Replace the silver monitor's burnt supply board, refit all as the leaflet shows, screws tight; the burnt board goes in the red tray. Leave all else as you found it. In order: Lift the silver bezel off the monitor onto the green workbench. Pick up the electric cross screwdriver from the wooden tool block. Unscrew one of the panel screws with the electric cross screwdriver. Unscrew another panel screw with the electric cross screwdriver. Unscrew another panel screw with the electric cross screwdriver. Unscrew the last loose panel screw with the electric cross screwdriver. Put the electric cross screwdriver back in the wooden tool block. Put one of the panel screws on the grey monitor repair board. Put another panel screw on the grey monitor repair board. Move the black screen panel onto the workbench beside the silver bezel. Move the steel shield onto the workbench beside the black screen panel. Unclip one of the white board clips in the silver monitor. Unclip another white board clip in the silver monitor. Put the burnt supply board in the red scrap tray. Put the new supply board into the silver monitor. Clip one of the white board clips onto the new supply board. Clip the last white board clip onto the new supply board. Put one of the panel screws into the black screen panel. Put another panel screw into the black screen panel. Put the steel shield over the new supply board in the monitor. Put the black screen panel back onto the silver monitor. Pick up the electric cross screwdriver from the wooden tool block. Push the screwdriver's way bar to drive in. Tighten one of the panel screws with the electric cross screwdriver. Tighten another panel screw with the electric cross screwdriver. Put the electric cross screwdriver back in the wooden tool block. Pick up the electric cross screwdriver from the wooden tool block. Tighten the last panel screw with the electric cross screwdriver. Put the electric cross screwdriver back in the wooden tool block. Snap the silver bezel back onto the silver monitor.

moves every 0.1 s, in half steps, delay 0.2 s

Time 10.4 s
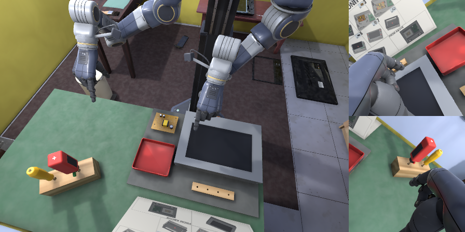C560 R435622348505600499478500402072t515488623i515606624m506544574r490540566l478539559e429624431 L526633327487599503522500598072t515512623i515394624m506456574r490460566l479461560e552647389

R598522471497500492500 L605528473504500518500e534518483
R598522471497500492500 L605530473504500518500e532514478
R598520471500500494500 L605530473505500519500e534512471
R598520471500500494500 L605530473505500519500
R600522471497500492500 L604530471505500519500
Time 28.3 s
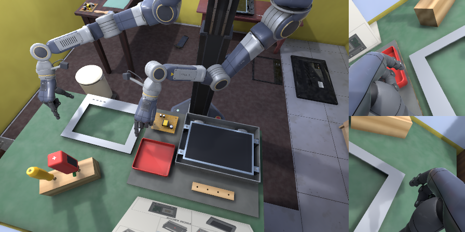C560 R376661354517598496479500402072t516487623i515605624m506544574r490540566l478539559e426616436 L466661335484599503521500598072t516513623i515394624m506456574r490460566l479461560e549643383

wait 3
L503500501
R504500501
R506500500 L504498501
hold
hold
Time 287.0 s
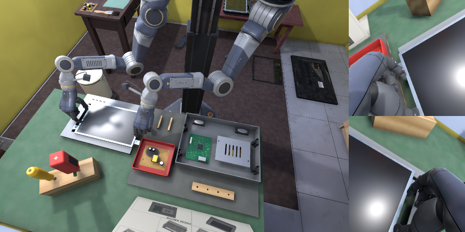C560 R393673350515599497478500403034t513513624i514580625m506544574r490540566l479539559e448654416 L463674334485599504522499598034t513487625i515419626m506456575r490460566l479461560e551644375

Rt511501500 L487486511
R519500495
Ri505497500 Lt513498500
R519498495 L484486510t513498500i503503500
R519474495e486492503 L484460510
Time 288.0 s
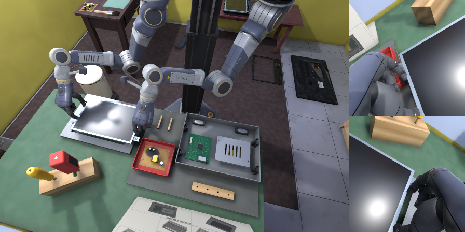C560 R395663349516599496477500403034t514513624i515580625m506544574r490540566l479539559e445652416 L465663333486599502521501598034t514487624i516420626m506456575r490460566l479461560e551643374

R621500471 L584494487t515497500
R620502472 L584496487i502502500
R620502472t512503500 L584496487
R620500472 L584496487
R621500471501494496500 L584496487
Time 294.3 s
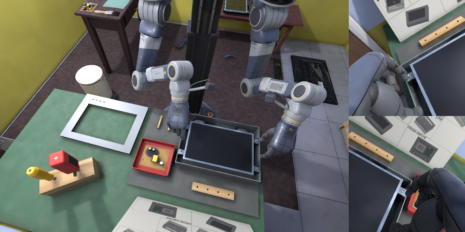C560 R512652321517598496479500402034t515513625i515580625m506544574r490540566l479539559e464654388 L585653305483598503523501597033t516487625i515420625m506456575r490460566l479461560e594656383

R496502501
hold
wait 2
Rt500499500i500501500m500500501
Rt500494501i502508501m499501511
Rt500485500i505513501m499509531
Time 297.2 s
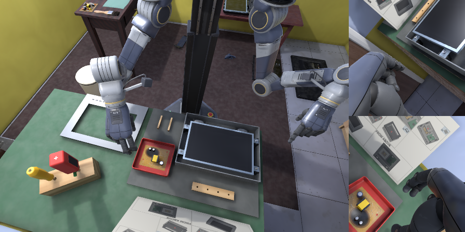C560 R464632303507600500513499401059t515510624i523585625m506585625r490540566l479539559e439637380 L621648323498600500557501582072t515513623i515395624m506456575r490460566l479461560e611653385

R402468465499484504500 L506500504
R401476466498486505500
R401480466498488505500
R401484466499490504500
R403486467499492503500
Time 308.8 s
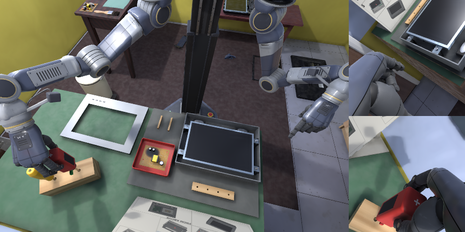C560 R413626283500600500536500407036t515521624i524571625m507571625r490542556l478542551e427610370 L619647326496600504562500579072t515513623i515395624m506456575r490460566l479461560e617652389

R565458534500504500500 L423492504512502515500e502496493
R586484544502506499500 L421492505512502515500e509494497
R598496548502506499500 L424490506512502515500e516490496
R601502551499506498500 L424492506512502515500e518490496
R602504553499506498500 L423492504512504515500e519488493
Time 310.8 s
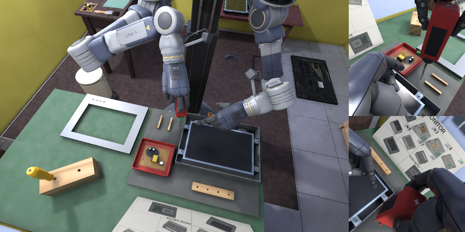C560 R509615331502600499515499401035t516521624i524571625m507571625r490543555l478542551e429595363 L532636330451573548569499572072t515513623i515395624m506456575r490460566l479461560e612648374

Re510494492 L493500505501500502500
R499498503
hold
hold
hold
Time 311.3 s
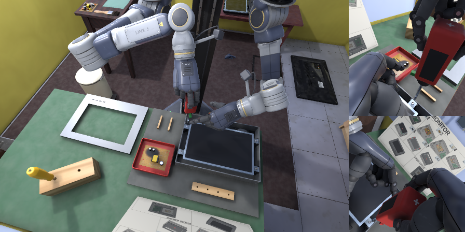C560 R515615334503600500513499401035t516521624i524571625m507571625r490543555l478542551e435589357 L528635331449570549569500572072t515513623i515395624m506456575r490460566l479461560e610648373

L503502501
L503502501
R501500502 L503500503
hold
hold
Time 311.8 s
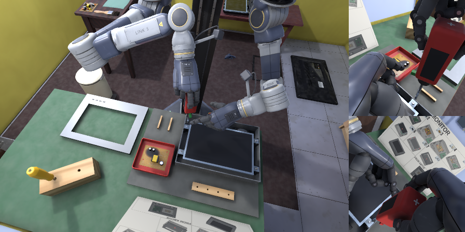C560 R515615334503600500513499401035t516521624i524571625m507571625r490543555l478542551e435589357 L528635331449570549569500572072t515513623i515395624m506456575r490460566l479461560e610648373

hold
hold
hold
hold
hold
L501502502
hold
hold
hold
hold
hold
Rt503541484i497478493m499480492
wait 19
Rt502540484
hold
hold
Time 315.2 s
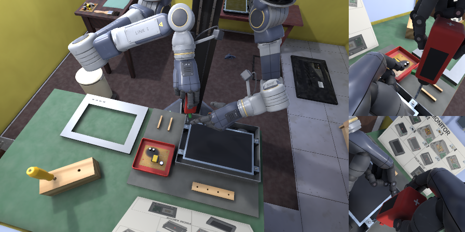C560 R515615334503600500513499401035t516521624i523571625m506571625r490543555l478542551e435589357 L528635331449570549569500572072t515513623i515395624m506456575r490460566l479461560e610648373

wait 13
Rt505540484i499479493
hold
hold
hold
hold
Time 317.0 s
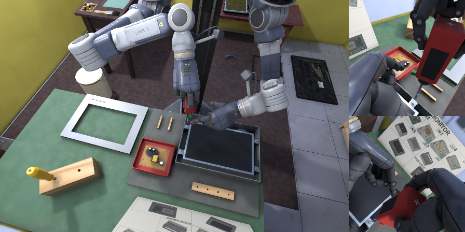C560 R515615334503600500513499401035t515521624i524571625m507571625r490543555l478542551e435589357 L528635331449570549569500572072t515513623i515395624m506456575r490460566l479461560e610648373

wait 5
L497502514
L493504528
L494504530
L497502527
L498500524
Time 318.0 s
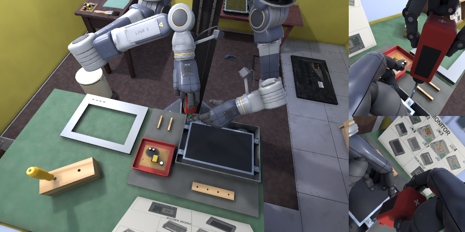C560 R515615334503600500513499401035t515521624i524571625m507571625r490543555l478542551e435589357 L527635334449570549569500572072t515513623i515395624m506456575r490460566l479461560e609649375

L497500522
Rt506541484 L497502516
L499502504
L503502484i502501500
L506502464500502500500
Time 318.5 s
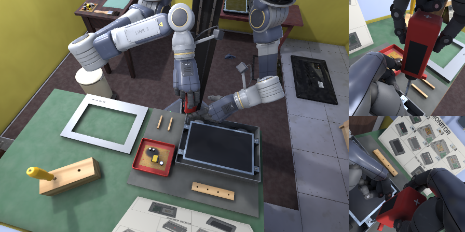C560 R515615334503600500513500401035t515520624i524571625m507571625r490543555l478542551e435589357 L526635338448570549569500573073t515513623i514394623m506456575r490460566l479461560e608651378

L508502457
L506500464i500497499
L503500480
hold
Li499497499
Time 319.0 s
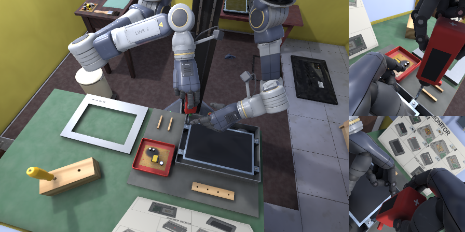C560 R515616333503600500513499401035t516520624i524571625m507571625r490543555l478542551e435589357 L528635329449570550570500572071t515513623i516398625m506456575r490460566l479461560e609648373

hold
hold
hold
R501500502 L517482488
R501502502 L537462474499500498500
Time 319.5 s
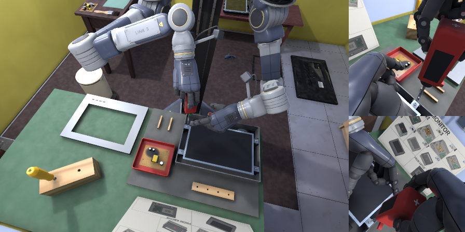C560 R515615334503600500513499401035t516520624i524571625m507571625r490543555l478542551e435589357 L528635329449570549570500572072t515513623i515394624m506456575r490460566l479461560e609648372

R501504502 L561460469495500493500
R501504502501502502500 L580470474492498490500e540466481
R501502502 L593490488487498488500e544480505
R501502502498500501500 L601512502483498483500e540496524
L599522509482496481500e535504532
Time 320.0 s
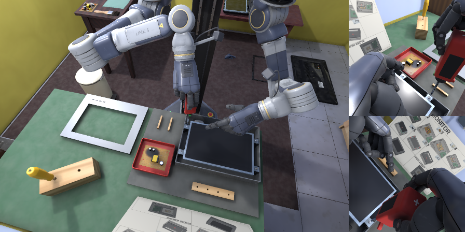C560 R515616333503600500513500401035t516520624i524571625m507571625r490543555l478542551e435589357 L543627322452575546569499573072t515513623i515394624m506456575r490460566l479461560e615641367

R499502503 L590524508485496482500e530502532
L555516506492500488500
L518506502
hold
hold
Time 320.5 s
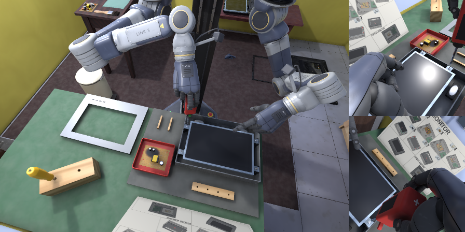C560 R515617333502600499513499401035t516520624i524571625m507571625r490543555l478542551e435590357 L565632323462586535567499574072t515513623i515394624m506456575r490460566l479461560e624642375

hold
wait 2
L497500503
hold
hold
L499502503
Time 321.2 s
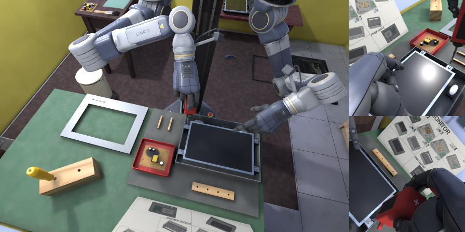C560 R515617333502600499513499401035t516520624i524571625m507571625r490543555l478542551e435590357 L564632323463586535567499574072t515513623i515394624m506456575r490460566l479461560e624642375

hold
R499508504
R500520506
R500528506
R500528506501498502500
R499520504
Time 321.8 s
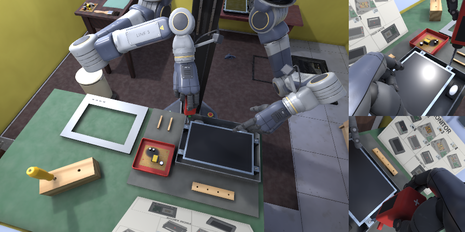C560 R515619334502600499513499401035t516520624i524571625m507571625r490543555l478542551e434591357 L564632323463586535567499574072t515513623i515394624m506456575r490460566l479461560e624642375

hold
hold
hold
hold
hold
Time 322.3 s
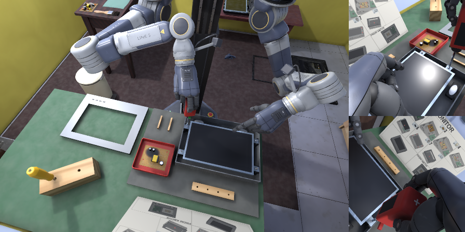C560 R515622334502600499514498401035t516520624i524571625m507571625r490543555l478542551e434593358 L564632323463586535567499574072t515513623i515394624m506456575r490460566l479461560e624642375

R497514503 L531508504494498494500
L564516507489496487500
R499514504 L586522508486496484500e535496538
L598526507485498482500e545490548
R499516504 L605526507482498481500e547488555
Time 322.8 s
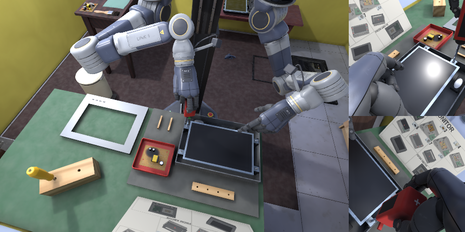C560 R515622334502600499514499401035t516520624i524571625m507571625r490543555l478542551e434593358 L571634323466589531566499575072t515513623i515394624m506456575r490460566l479461560e625642378

L603526508482496479500e542488557
R497516503 L603528508484496478500e528494554
R497518503 L603528508484496478500e513502548
L603528508482496479500e505506545
L598526507482498481500e504506541
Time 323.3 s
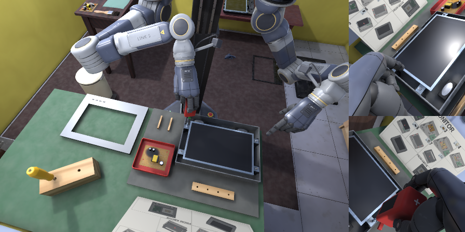C560 R515622334502600499514498401035t516520624i524571625m507571625r490543555l478542551e434593358 L600641325483597515563499577072t515513623i515394624m506456575r490460566l479461560e635641394

R499518504 L581522507486498484500e503502533
L561518506491498486500
R497518503 L533510503495498491500
R495520504
hold
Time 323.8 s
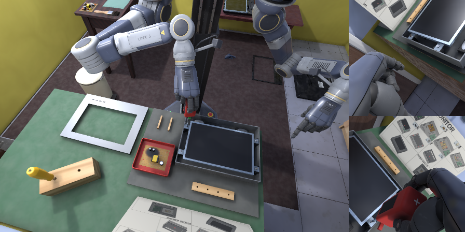C560 R515622334502600499514498401035t516520624i524571625m507571625r490543555l478542551e434593358 L625647326498600501561500579072t515513623i515394624m506456575r490460566l479461560e636643404

hold
hold
hold
hold
hold
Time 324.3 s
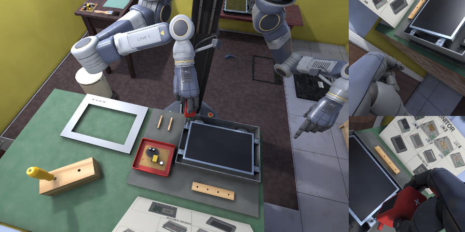C560 R515623334502600499513498401035t516520624i524571625m507571625r490543555l478542551e434593358 L626648326500600500561500580072t515513623i515394624m506456575r490460566l479461560e636643405

hold
hold
hold
L497502499
hold
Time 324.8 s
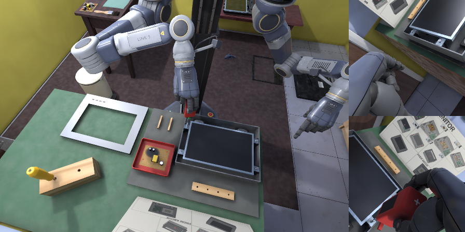C560 R515623334502600499514499401035t516520624i524571625m507571625r490543555l478542551e434594358 L626648326500600500561500579072t515513623i515394624m506456575r490460566l479461560e636643405

hold
hold
R497516503500502500500
Rt517541485i496484495m497476491
R492514503t520541485i496485496
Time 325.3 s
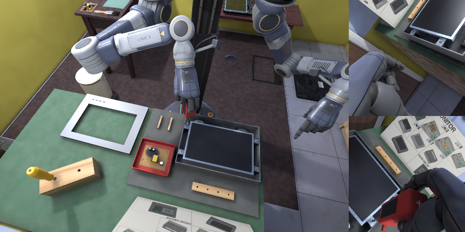C560 R516623334502600499515498401034t505521623i525568624m508573625r490543555l478542551e434594358 L626648326500600500561500580072t515513623i515394624m506456575r490460566l479461560e636643405

hold
Rt522542484
hold
Rt524542484i497484495
hold
R494514502501504504500t525543483
R494508502501492502500
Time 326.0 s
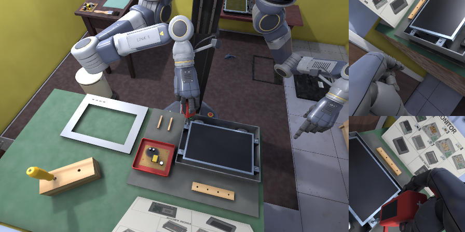C560 R515623334503600498516498401034t505521623i525567625m509573625r490544555l478542551e433594359 L626648326500600500561500580072t515513623i515394624m506456575r490460566l479461560e636643405

R494500502501478502500m496475490
R496498501501472502500e478504521
R496496501500470500500t521543482i496482493m497476490
R498496501499470498500
R499496503499470498500m498479491
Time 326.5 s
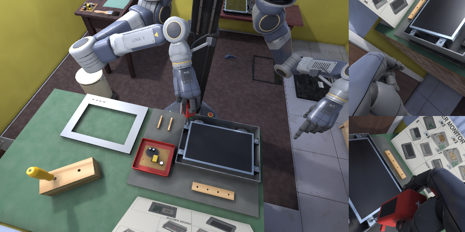C560 R515623334502600499532499405035t511520624i525568625m507572625r490543555l478542551e430596362 L626648325500600500561500579072t515513623i515394624m506456575r490460566l479461560e636643405

R501496502500482500500
R501496502
Rt510542483i498479494m500481493
hold
hold
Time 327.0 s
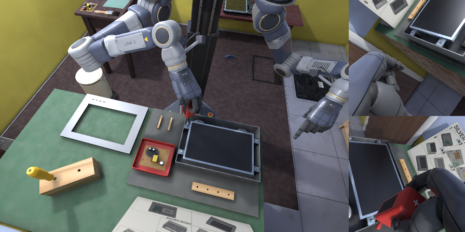C560 R515623334502600500553499415035t520520624i523570625m504570625r490543555l478542551e426599367 L626648326500600500561500580072t515513623i515394624m506456575r490460566l479461560e635642405

R499496503499498498500
R499496503500494500500t508542483m500481492
R499496503500492500500
R499494503500492500500
R499494503500496500500t505542483m501482492
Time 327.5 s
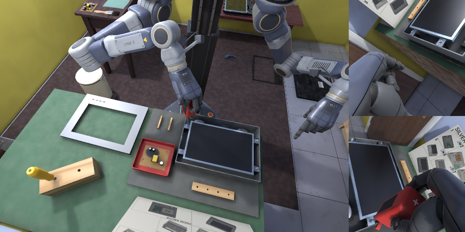C560 R515623334502600500556499417035t521520624i522571625m505570625r490543555l478542551e426600367 L626648326500600500561500580072t515513623i515394624m506456575r490460566l479461560e635642405

R499492503
Rt503541484i499478493
hold
Rt501541484
R499496504500500500500
